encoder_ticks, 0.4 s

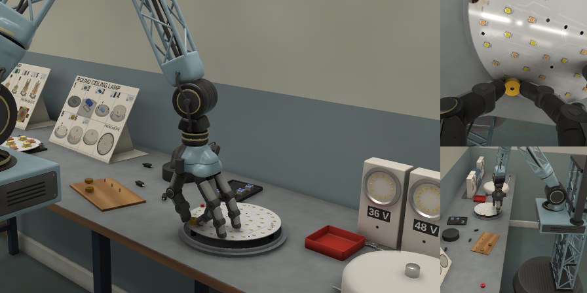R joints 0 32 -34 134 45 25 14, 458 -227 60, 0 0 -100, 8 -100 0, 17, tips 0 -23 175, 30 96 176, 0 17 177, -30 95 176. Torso joints 449. Camera -480 -1001 570, 77 58 -27, 61 -80 2
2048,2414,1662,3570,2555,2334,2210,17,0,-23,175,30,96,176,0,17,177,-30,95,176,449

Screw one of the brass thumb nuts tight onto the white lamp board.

1943,2461,1537,3571,2681,2394,2630,3,0,-14,172,30,95,176,0,3,172,-30,95,176,449
